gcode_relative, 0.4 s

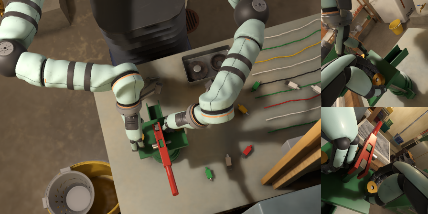R 571 -103 220, -1 0 -100, 96 -28 -1, 24, tips 11 21 104, 20 58 106, 5 59 106. L 573 8 219, 0 0 -100, 15 99 0, 24, tips 14 -21 105, 21 -58 105, 5 -57 105. Base. Camera 879 -21 1303, -33 0 -94, 26 96 -9

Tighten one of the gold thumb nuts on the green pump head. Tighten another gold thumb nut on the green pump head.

T1 G91 G1 X-1.6 Y0.1 Z0.6 A0.5 B0.0 C47.3 S30.6
T1 M100 (thumb) 0.3 -2.5 0.2
T1 M100 (index) -0.2 2.2 0.7
T1 M100 (middle) -0.3 3.5 0.3
T2 G91 G1 X-1.0 Y0.1 Z1.0 A0.1 B-0.6 C47.4 S30.4
T2 M100 (thumb) 0.1 3.4 0.1
T2 M100 (index) 1.0 -2.5 -0.3
T2 M100 (middle) 0.1 -3.4 0.1
